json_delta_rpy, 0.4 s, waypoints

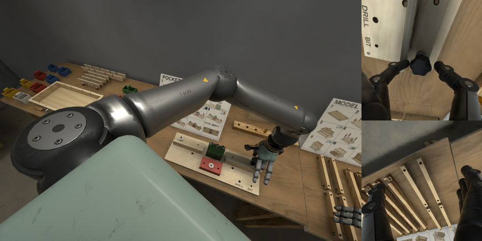R 518 -433 121, 0 0 -100, 0 100 0, 126, tips 0 -75 145, 23 74 147, 0 74 147, -23 74 147. L 541 -55 81, 0 0 -100, 86 51 0, 43, tips 0 31 145, 23 -102 129, 0 -29 147, -23 -102 129. Base. Head 42 53. Camera 112 47 731, 45 41 -80, 67 -75 0

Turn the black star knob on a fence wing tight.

{"right": {"position": {"x": -0.1, "y": 0.0, "z": 0.1}, "thumb": {"thumb_x": 0.0, "thumb_y": 0.1, "thumb_z": 0.0}, "index": {"index_x": 0.0, "index_y": -0.1, "index_z": 0.0}, "middle": {"middle_x": 0.0, "middle_y": -0.1, "middle_z": 0.0}, "ring": {"ring_x": 0.0, "ring_y": -0.1, "ring_z": 0.0}}, "left": {"position": {"x": -0.3, "y": -0.5, "z": 0.3}, "rotation": {"roll": 0.1, "pitch": 0.0, "yaw": 49.2}, "thumb": {"thumb_x": 0.0, "thumb_y": -0.1, "thumb_z": 0.0}, "index": {"index_x": 0.0, "index_y": -0.1, "index_z": -0.1}, "middle": {"middle_x": 0.0, "middle_y": -0.1, "middle_z": -0.1}, "ring": {"ring_x": 0.0, "ring_y": 0.0, "ring_z": 0.2}}, "base": {"forward": -0.1, "left": 0.0, "turn_left": 0.0}, "head": {"pan": -0.1, "tilt": 0.0}}
